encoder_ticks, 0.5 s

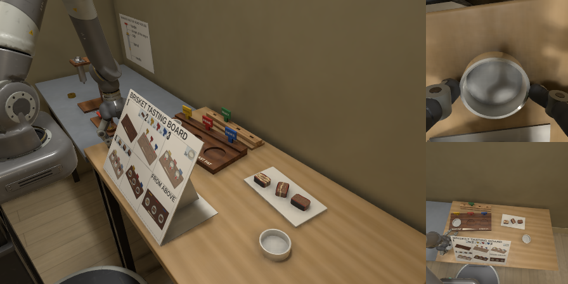R joints -29 31 5 132 -20 18 56, 392 206 37, 4 -1 -100, 97 -23 4, 76, tips 0 -53 176, 30 124 158, 0 46 178, -30 118 162. Torso joints 833. Base. Camera 34 -770 651, 54 65 -54, 76 -65 -1
1722,2404,2101,3553,1821,2253,2686,76,0,-53,176,30,124,158,0,46,178,-30,118,162,833,0,0,2048

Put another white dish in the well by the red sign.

1729,2386,2109,3555,1821,2272,2675,59,0,-44,175,30,109,169,0,33,176,-30,108,170,833,0,0,2048
